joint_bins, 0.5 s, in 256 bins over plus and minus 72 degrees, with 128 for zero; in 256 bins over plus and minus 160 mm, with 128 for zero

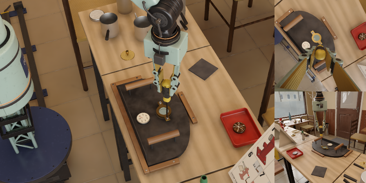R joints 43 37 96 0 47 -90, 618 -546 216, 0 0 -100, 73 -68 0, 31. Torso joints 162. Camera 283 -1513 1411, 15 63 -76, 95 -30 -6

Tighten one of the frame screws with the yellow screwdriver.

128 128 128 127 128 52 29 128
